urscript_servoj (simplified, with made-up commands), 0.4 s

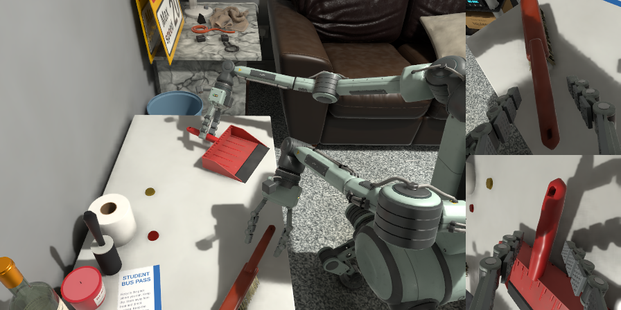R joints 47 47 -10 41 -98 86 7, 665 -506 49, 43 55 -72, -40 -60 -69, 56. L joints 92 -7 -112 78 68 -100 -42, 581 -31 67, 42 52 -74, 78 -63 0, 66. Torso joints 60. Camera 744 424 782, -14 -74 -66, -98 18 0
right: servoj([0.8194, 0.8239, -0.1831, 0.7192, -1.7076, 1.5013, 0.1161])
right: rq_move(131)
left: servoj([1.6028, -0.1235, -1.9628, 1.3665, 1.1847, -1.7370, -0.7341])
left: rq_move(109)
set_torso([0.060])

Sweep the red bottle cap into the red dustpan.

right: rq_move(219)
left: servoj([1.6021, -0.1248, -1.9625, 1.3652, 1.1847, -1.7377, -0.7344])
left: rq_move(225)
